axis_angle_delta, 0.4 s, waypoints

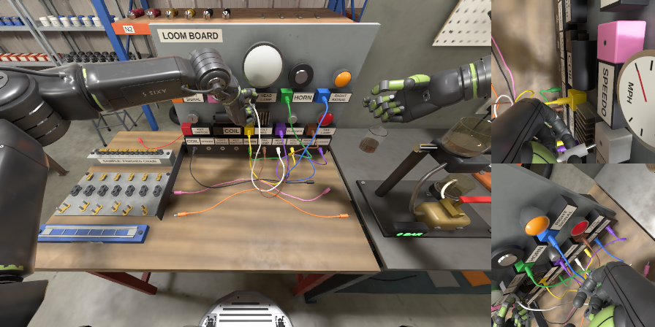R 475 -264 352, 14 98 -16, 57 -21 -80, 11, tips 18 29 106, 18 65 108, 6 44 74, -10 40 66, -22 39 60. L 607 -31 260, 64 -72 -25, 0 -33 94, 1, tips 18 -35 106, 19 -56 108, 7 -45 62, -10 -43 56, -22 -42 50. Base. Head 0 47. Camera 103 -2 542, 68 0 -73, 0 -100 0

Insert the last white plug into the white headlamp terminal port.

right position: 0.0 0.0 0.0; thumb: 0.0 0.0 0.0; index: 0.0 0.0 0.0; middle: 0.0 0.0 0.0; ring: 0.0 0.0 0.0; little: 0.0 0.0 0.0
left position: 0.7 0.1 0.0; rotation: -0.45 0.29 -0.84 0.1; gripper: 0.0; thumb: 0.1 -0.6 -0.3; index: 0.1 0.6 -0.3; middle: 0.0 0.0 0.1; ring: 0.0 0.0 0.0; little: 0.0 0.0 0.0
base: 0.0 0.0 0.0
head: 0.1 0.0
